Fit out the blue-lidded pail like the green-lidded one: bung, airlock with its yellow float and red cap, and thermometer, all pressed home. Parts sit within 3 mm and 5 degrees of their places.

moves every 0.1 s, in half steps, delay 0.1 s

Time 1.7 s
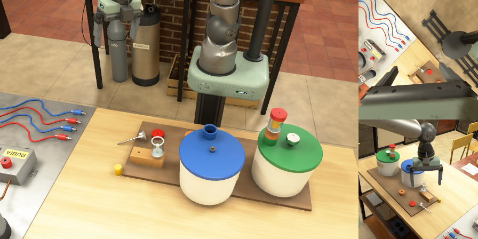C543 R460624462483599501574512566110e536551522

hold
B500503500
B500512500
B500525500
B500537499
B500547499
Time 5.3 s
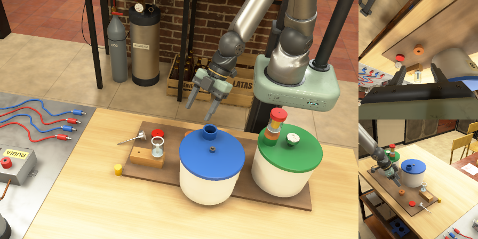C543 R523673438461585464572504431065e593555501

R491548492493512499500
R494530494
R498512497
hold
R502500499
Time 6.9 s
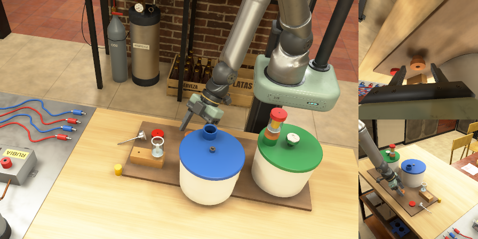C543 R519691434458583463566500425065e575565490

R500498500500500500464
R500500500
hold
hold
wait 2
R500488500
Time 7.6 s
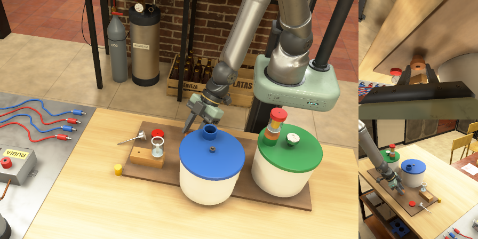C543 R519691434458583463566500425037e576565489

R500470500
R502444495
R505422488
R506400483
R508388477
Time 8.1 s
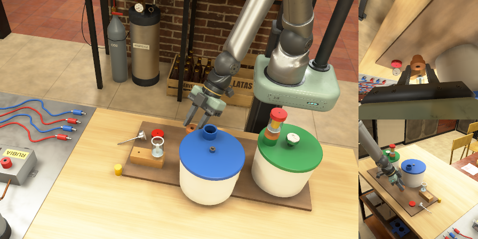C543 R520680432458583463567500425037e585560492

R511386471500498500500
R513390463
R521408440
R527432418
R528460415
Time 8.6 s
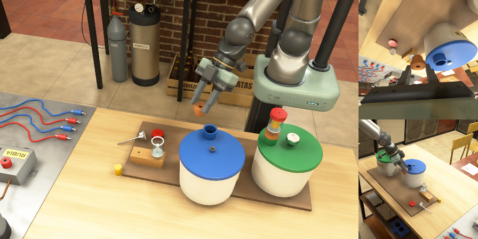C543 R523650422459583462567500426037e604554496

R525484431
R516508459
R505522484
R501516497
R502506499
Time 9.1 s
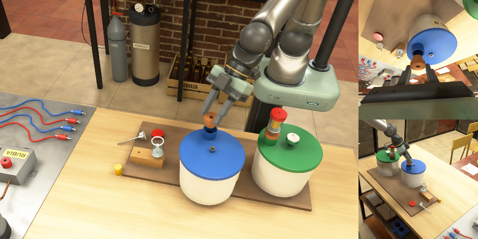C543 R528647407459583463567500426037e607556488

hold
hold
hold
R503504501
R505510502
R504514502
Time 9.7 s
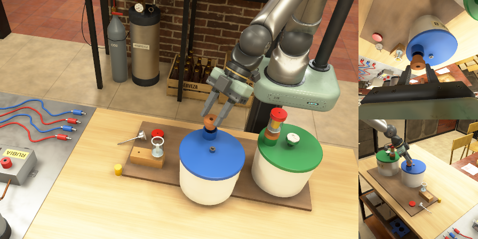C543 R529648407459583463567500426037e607556488

R501516502
R500522500
R502528499
R501530502
R501526502501500497500
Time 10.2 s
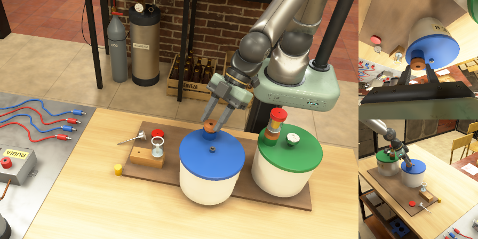C543 R529653407459583462567500426038e606557486

R504530502
R504534502505498497500
R504534502
R504534502506500494500
hold
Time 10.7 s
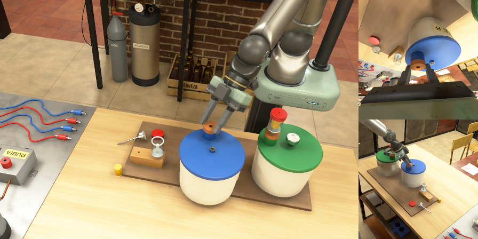C543 R529655407458582461567499426037e605557485

R504532502
R504532502506500494490
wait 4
R504522502505500497500
R504514502503500498500
R504504502
R504498502502500499500
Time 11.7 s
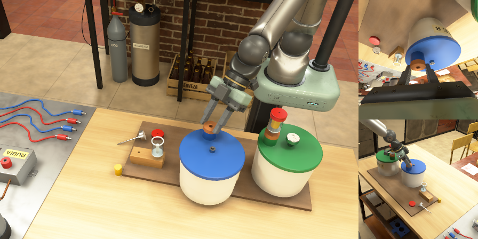C543 R529655407458582462567499426037e605557485

R504496502
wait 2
R504498502502500499519
R503500501
hold
R500500500
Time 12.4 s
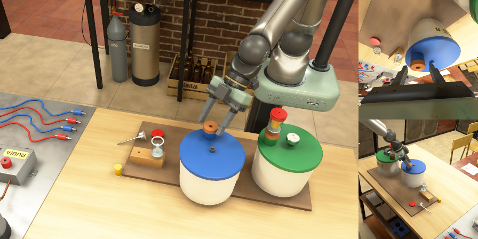C543 R530655407459583462567500426056e606557485

hold
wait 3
R503488501
R500474504500498500500
R480466514498492501500
R452468520498486501500
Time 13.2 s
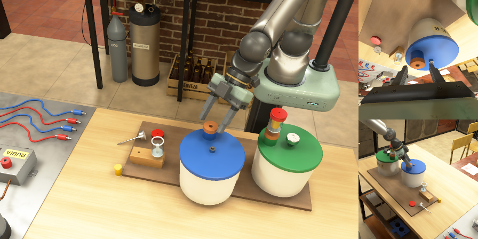C543 R530652408459583462568500426056e606556487

R425484526497480502500e453502518
R407504527496476505506e441512501
R404528525496474505500e425520494
R409544522496472505500
R426558512498478504500
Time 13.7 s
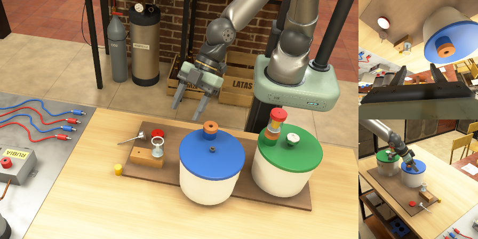C543 R509650414465581452580500441062e592558490

R445566501498488501500
R467560491498494501500
R483542491
R495522496
R499508498
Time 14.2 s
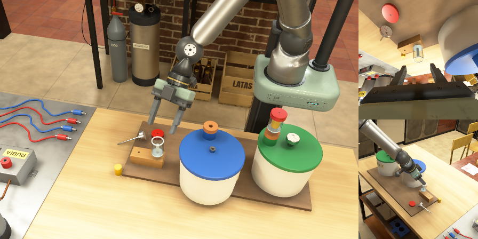C543 R496665414470579447587500450062e573566489

hold
hold
R502500499
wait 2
R500502500
R498510497
R495520491
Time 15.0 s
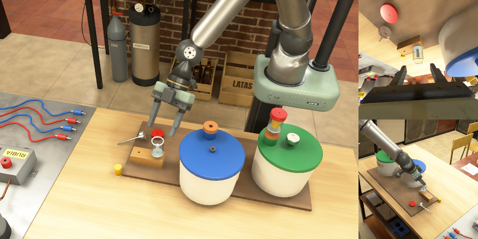C543 R496667414470579447587500450062e572567488

R493534483
R491544480
R490544483
R492536486
R494526490
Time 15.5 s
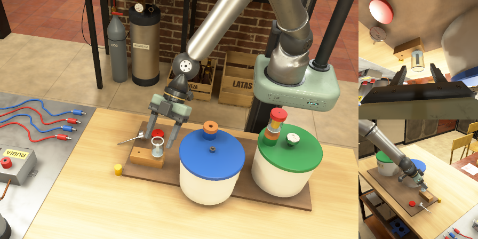C543 R494676410470579447587500450062e566572485

R496518493
R498510497
hold
hold
R500498500500500500463
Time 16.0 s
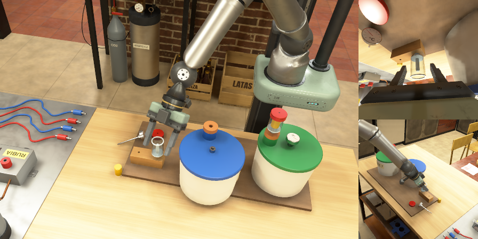C543 R493680408470579447587500450062e563575484

hold
R500500500
hold
hold
hold
R500490500
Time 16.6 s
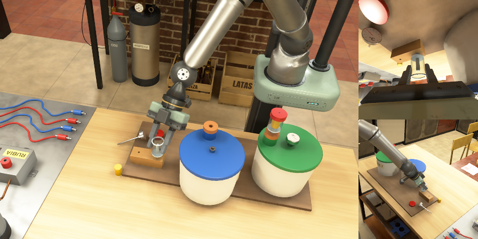C543 R493680408470579447587500450034e563575484

R501476502
R504456502
R511444503
R527430512500502500500
R542422522
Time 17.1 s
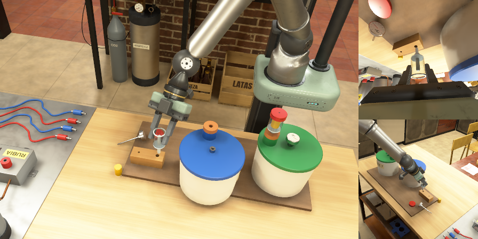C543 R495670409470579447587500450034e569571485

R551414526500502500500
R557412523502502499500
R565412514502502499500
R571418499500502500500
R576428480500502500500
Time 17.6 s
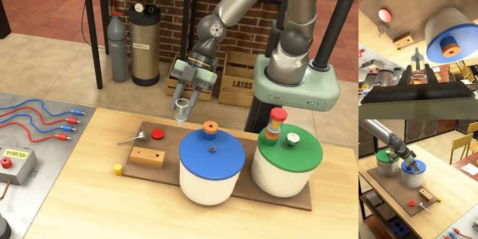C543 R511646414468579448585500448034e590558493

R575438467
R567458464500502500500
R552478470
R530502481500502500500
R512518493
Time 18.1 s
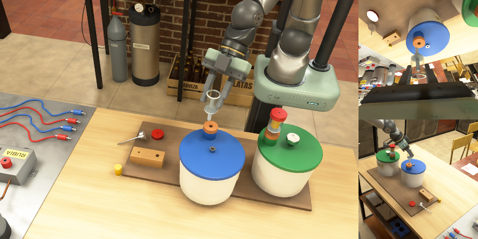C543 R528634407467579448585500447034e604553499

R502516499
hold
R500500500
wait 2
R499504498
R499508498499500498500
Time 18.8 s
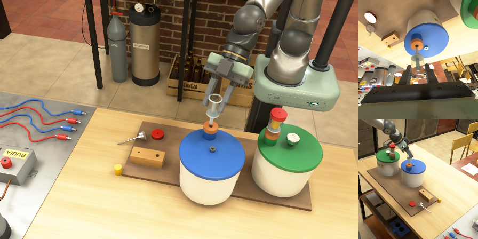C543 R529637406467579449584500446034e604553498

R500512500
R500512500
R502512499
R500510500
hold
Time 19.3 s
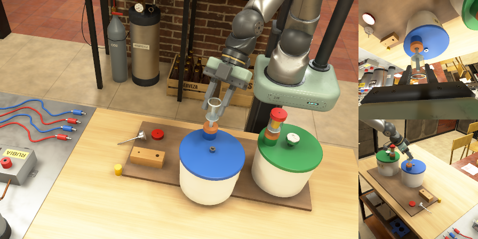C543 R529640406468579448584499446034e603554497

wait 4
R499500498
hold
hold
R497506499
R497514499
R499524498
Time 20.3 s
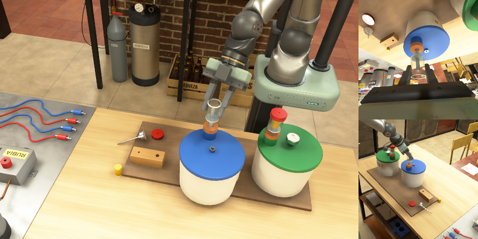C543 R529641406468579448584499446034e602554496

R500528500
R500530500502500499500
R501530502503500498500
R500536500
R500542500505500497500
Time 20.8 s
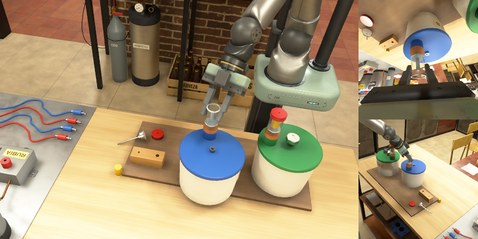C543 R529644406467579448584499446034e601554495

R500542500
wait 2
R500536500
R500530500
R498520501505500497500
R498508501503500498500
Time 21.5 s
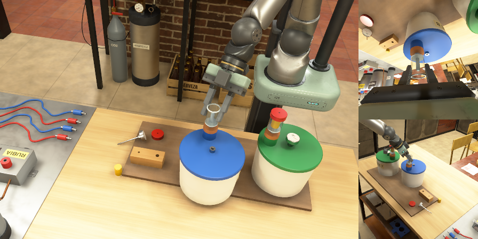C543 R529644406467579448584500446034e601554495

R497502499
R497496499502500499500
hold
R498496501
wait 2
R498498501501500497518
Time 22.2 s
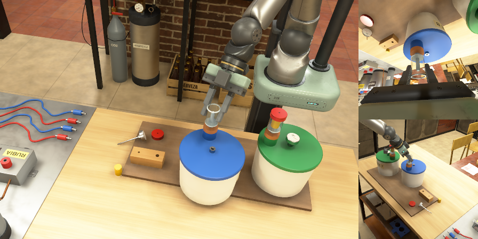C543 R529644406467579448584500446034e601554495

R498500501
hold
hold
hold
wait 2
R500502500
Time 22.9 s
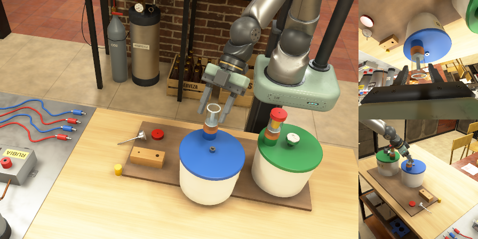C543 R529644406468580448584499446052e601554495

R501500502
R505494509
R511484519
R518468536501500502500
R517462550503494505500
R484488553517472522500
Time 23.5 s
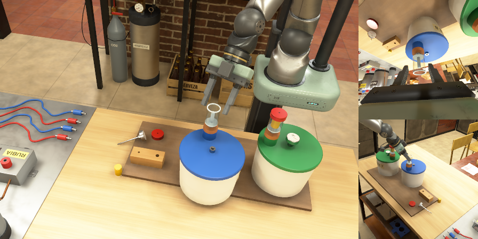C543 R532639412468579449585500447052e604553500

R445522545534450543500
R425542533542440550500
R421544524544438549496
R419548507547438547500
R421550490549438546500
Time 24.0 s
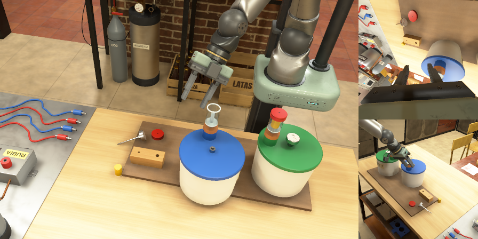C543 R515647422459581458589545501048e600554500

R423550477550438543500
R425550469551438542500
R425552464552438539500e455550424
R424552463555438536500
R424550463556438535500
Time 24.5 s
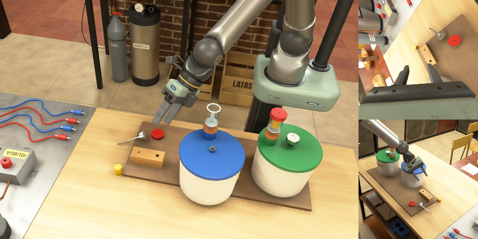C543 R494661414449581470545554571048e585564481

R424550463558438534500
R426550463561440530500
R428552467559442527500
R440556474543456519500
R454556480527474512500
